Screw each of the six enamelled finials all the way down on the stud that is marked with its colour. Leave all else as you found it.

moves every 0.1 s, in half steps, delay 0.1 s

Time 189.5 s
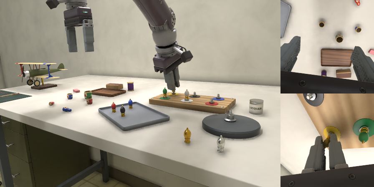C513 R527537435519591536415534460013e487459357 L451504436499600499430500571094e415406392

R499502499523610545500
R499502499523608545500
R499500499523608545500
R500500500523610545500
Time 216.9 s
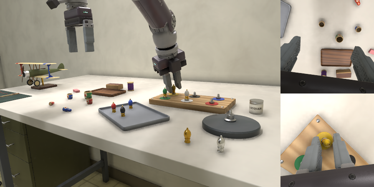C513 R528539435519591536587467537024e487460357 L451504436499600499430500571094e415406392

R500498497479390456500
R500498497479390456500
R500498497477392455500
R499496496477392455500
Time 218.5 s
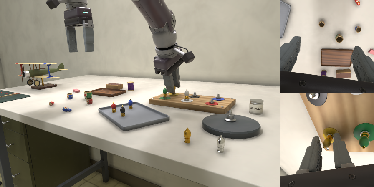C513 R527539435519592536443540428024e487461357 L451504436499600499430500571094e415406392

R500498497479390453500
R500496497479390453500
R499498496477390455500
R499498496479392456500
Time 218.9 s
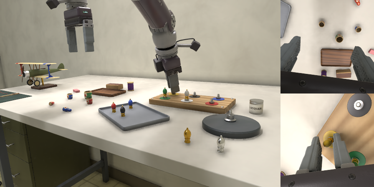C513 R528539435519591536537527411024e487460357 L451504436499600499430500571094e415406392

R500498497479398459500
R500498497487436473500
R497498497496476490500
hold
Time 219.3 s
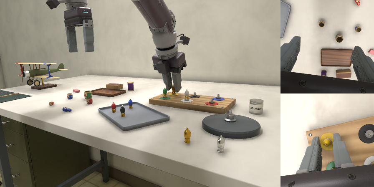C513 R528539435519591536579508439024e487460357 L451504436499600499430500571094e415406392

hold
R500496497501506501476
R500496497504516507500
R500498497510550521500
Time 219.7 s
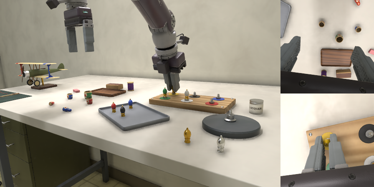C513 R527539435519591536577509437013e487460357 L451504436499600499430500571094e415406392

R500498497519586535500
R500498497523604542500
R500498497524606544500
R500500497524606544500
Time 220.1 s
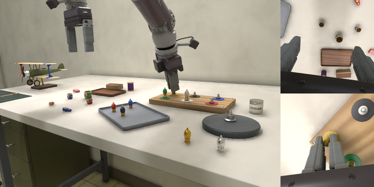C513 R527538435519591536510534407013e487460357 L451504436499600499430500571094e415406392

R499500499524606544500
R499500499523606545500
R499500499523606545500
R499500499523608542500
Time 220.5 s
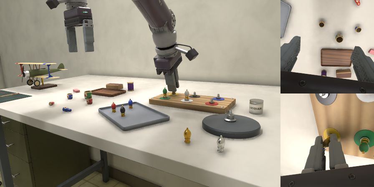C513 R527538435518592536439539431013e487460357 L451504436499600499430500571094e415406392

R499500499523608542500
R499500499523606542500
R500500497523600542500
R500500497517580534500
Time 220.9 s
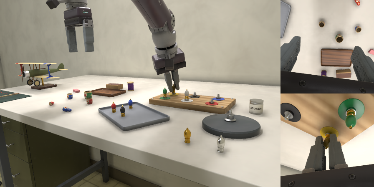C513 R527538435519591536402519504012e487460357 L451504436499600499430500571094e415406392

R500500497513558524500
R500498500509540517500
R500498500506526511500
hold
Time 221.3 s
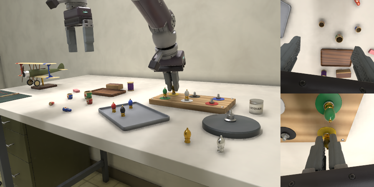C513 R527539435519592535411501545012e487461357 L451504436499600499430500571094e415406392

R499498499501504501500
hold
hold
R500498497506522508500
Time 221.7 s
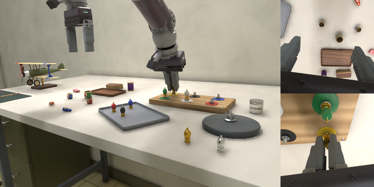C513 R527539435519592535411500546011e487461357 L451504436499600499430500571094e415406392

R500498497510546518500
R500500497516572530500
R500500497520590537500
R500500497520598540500
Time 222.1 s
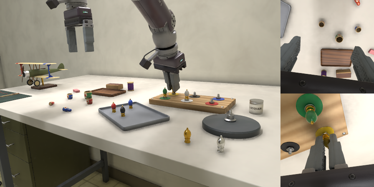C513 R528539435519591536446479581013e487460357 L451504436499600499430500571094e415406392

R500500497521600541500
R499500499523600542500
R499500499523600542500
R500500497521600541500
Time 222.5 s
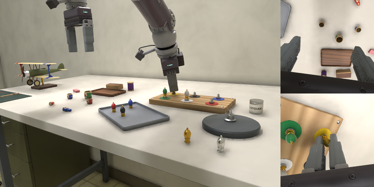C513 R527538435519592535513462592013e487461357 L451504436499600499430500571094e415406392

R500500497523600539500
R499502499523600539500
R499502499521600541500
R500502500521600541500
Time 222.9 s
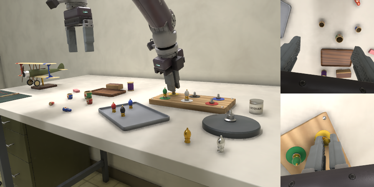C513 R527538435519591536580465549013e487460357 L451504436499600499430500571094e415406392

R500502500520596540500
R499500499517578531500
R500500497513558521500
R500500497509540514500
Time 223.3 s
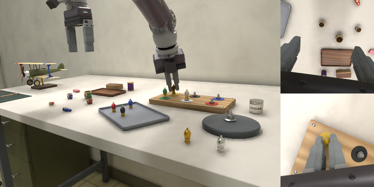C513 R527538435519591536598487482012e487460357 L451504436499600499430500571094e415406392

R500500497504526510500
R499500499503512506500
R499500499501504501500
hold
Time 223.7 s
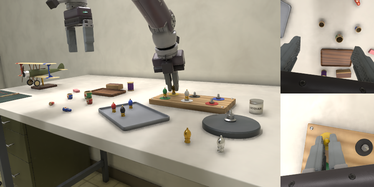C513 R527539435519591536595492469012e487460357 L451504436499600499430500571094e415406392

hold
R500498497500500500500
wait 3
R499498499499494499512
R500500497496482493500
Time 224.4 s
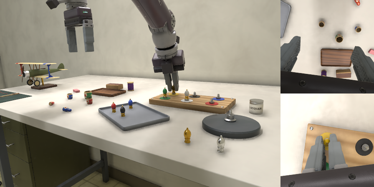C513 R527539435519591536595492469012e487460357 L451504436499600499430500571094e415406392

R500500497490450479500
R500498497483418466500
R497496497480402460500
R497498497479398459500
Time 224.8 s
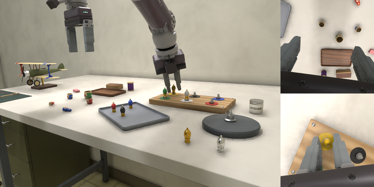C513 R528539435519591536597478505024e487461357 L451504436499600499430500571094e415406392

R500498497479398459500
R500498497479398459500
R500498497479398459500
R499496496479398459500
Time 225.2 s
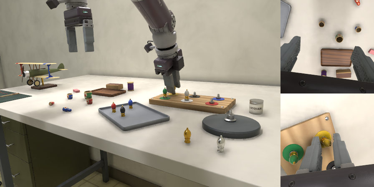C513 R528539435519592536556460573024e487461357 L451504436499600499430500571094e415406392

R499496496481398459500
R500496497481398459500
R499500496479400459500
R500498497479400459500
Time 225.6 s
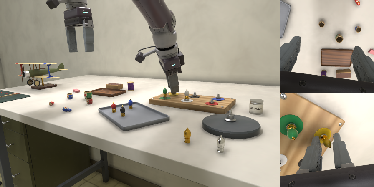C513 R528539435519591536477468592024e487460357 L451504436499600499430500571094e415406392

R497498497479398459500
R499498496479398459500
R499498496480398458500
R500498497480398458500
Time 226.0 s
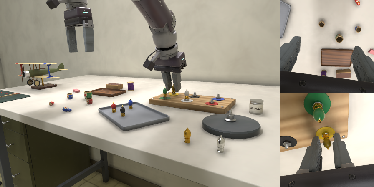C513 R527539435518591536410502543024e487460357 L451504436499600499430500571094e415406392

R500498497480398458500
R500498497479400459500
R499498496479400459500
R497498497480398458500
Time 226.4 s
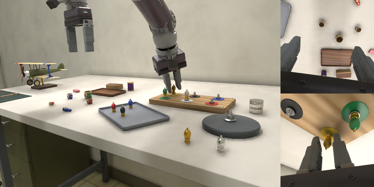C513 R528539435519591536407528476024e487461357 L451504436499600499430500571094e415406392

R499496499480398458500
R499498496480398458500
R500498497480398458500
R500496497479400459500
